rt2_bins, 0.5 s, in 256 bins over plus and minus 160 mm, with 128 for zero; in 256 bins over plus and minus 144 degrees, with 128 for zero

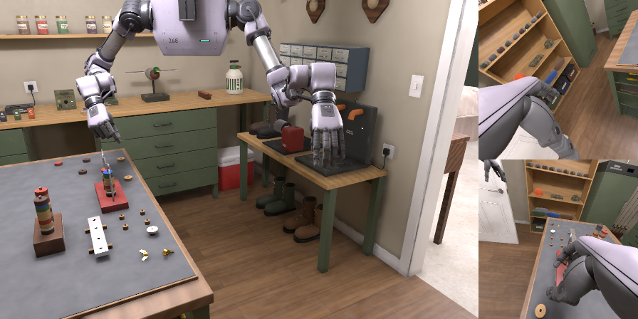R 289 -252 195, -13 40 -91, 97 22 -4, 22, tips 15 21 124, 23 72 126, 5 43 74, -11 40 66, -27 38 60. L 592 424 254, 0 0 -100, -100 0 0, 96, tips 15 12 123, 26 -105 124, 5 -106 125, -16 -106 122, -40 -102 103. Base. Camera 1496 253 584, -93 -4 -36, -5 100 0

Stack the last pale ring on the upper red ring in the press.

0 101 130 47 128 128 120 196 128 128 128 128 128 128 128 128 128 128 128 128 128 128 128 128 128 128 128 128 128 0 128 128 128 128 128 128 128 128 128 128 128 128 128 128 128 128 128 128
